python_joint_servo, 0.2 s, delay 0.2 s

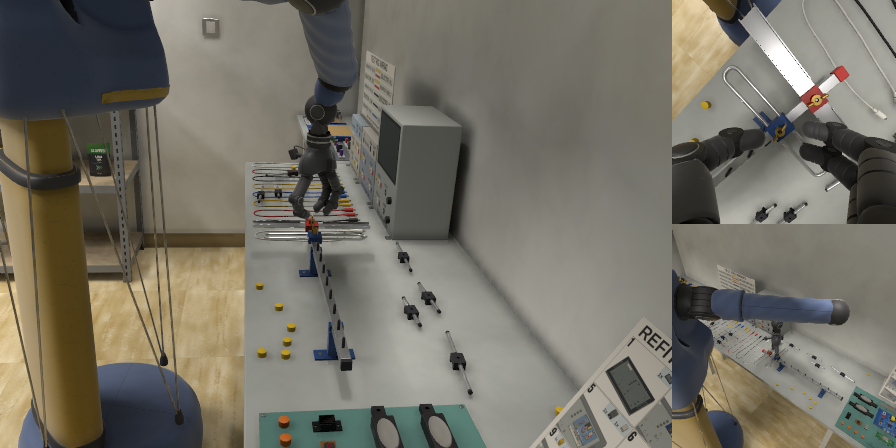R joints 43 92 -78 132 -62 -21 115, 352 -527 140, -1 1 -100, 99 17 -1, 41, tips 0 -34 161, 15 30 162, -15 30 163. Torso joints 901. Base. Camera -588 -1599 676, 64 67 -37, 74 -67 6
arm.servo_j([0.752, 1.601, -1.363, 2.300, -1.082, -0.363, 2.006])
arm.gripper.move(0.041)
arm.move_thumb(0.000, -0.034, 0.161)
arm.move_index(0.015, 0.030, 0.162)
arm.move_middle(-0.015, 0.030, 0.163)
torso.move(0.901)
base.move(0.000, 0.000, 0.000)

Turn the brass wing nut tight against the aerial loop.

arm.servo_j([0.733, 1.573, -1.332, 2.315, -1.121, -0.383, 1.321])
arm.gripper.move(0.080)
arm.move_thumb(0.000, -0.052, 0.177)
arm.move_index(0.015, 0.051, 0.178)
arm.move_middle(-0.015, 0.050, 0.178)
